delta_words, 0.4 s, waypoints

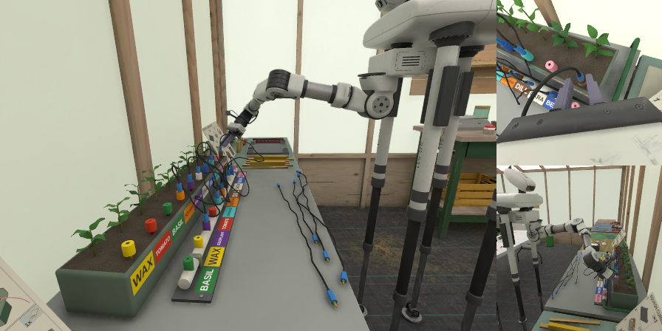R -129 241 1223, -62 70 -35, -50 0 87, 26. Base. Camera 413, -1 28 96, 100 2 0

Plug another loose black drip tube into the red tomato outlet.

R right 47 up 57 near 4 tipaway 7 ccw 8 tipright 10 open 4 B500500500
